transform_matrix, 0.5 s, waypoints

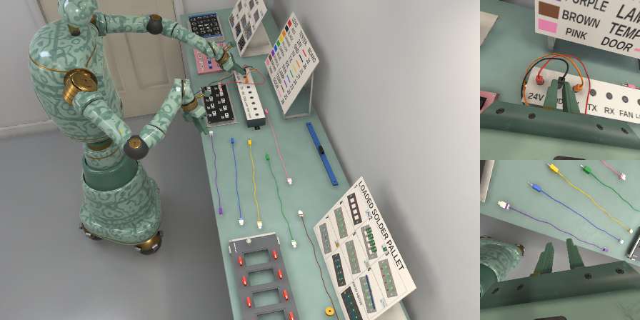R 494 -313 171, 28 -18 -94, 54 -78 31, 26. L 746 158 90, 69 1 -73, 0 -100 -2, 11. Base. Camera 443 -1700 1448, 10 68 -73, 98 -19 -5
right matrix: 0.792 0.541 0.282 0.494 0.598 -0.780 -0.183 -0.313 0.121 0.314 -0.942 0.171; gripper: 0.026
left matrix: 0.727 -0.002 0.687 0.746 -0.015 -1.000 0.013 0.158 0.686 -0.019 -0.727 0.090; gripper: 0.011
base: 0.000 0.000 0.000

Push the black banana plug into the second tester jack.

left matrix: 0.727 -0.003 0.687 0.746 -0.015 -1.000 0.012 0.158 0.686 -0.019 -0.727 0.078; gripper: 0.000
